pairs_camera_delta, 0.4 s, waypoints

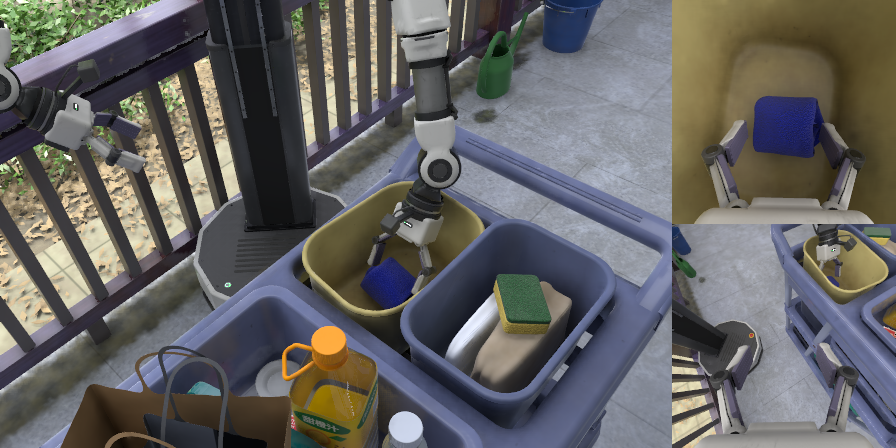R -322 -124 989, 74 30 60, 29 67 -68, 80. L 105 93 1091, -29 88 38, -72 -46 51, 88. Camera 1699, -6 -70 -71

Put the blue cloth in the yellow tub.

R: position x=+0 y=+0 z=+0 | L: position x=+1 y=-16 z=-14 rotation rx=-0.1 ry=-0.1 rz=+0.0
